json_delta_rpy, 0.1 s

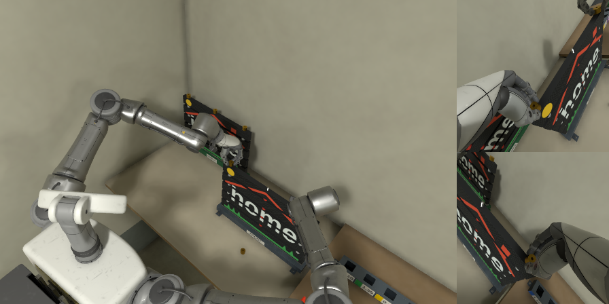R 640 -400 330, -1 0 -100, 98 19 -1, 14, tips 16 34 134, 25 64 134, 7 64 134, -11 46 60. L 691 -23 331, 0 1 -100, -81 58 1, 13, tips 16 -36 134, 25 -66 135, 7 -64 135, -11 -46 60. Base. Camera -131 -519 1270, 62 39 -68, 56 -83 4

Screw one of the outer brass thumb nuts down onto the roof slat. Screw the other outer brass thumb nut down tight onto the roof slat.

{"right": {"position": {"x": 0.0, "y": -0.7, "z": -0.3}, "rotation": {"roll": 0.0, "pitch": -0.2, "yaw": -10.6}, "grip": 0.00, "thumb": {"thumb_x": 0.0, "thumb_y": 1.5, "thumb_z": -1.0}, "middle": {"middle_x": -0.2, "middle_y": -0.7, "middle_z": -0.9}}, "left": {"position": {"x": 0.1, "y": -0.4, "z": 0.4}, "rotation": {"roll": -0.1, "pitch": 0.1, "yaw": -9.6}, "grip": 0.00, "index": {"index_x": 0.0, "index_y": 1.2, "index_z": 0.3}}}
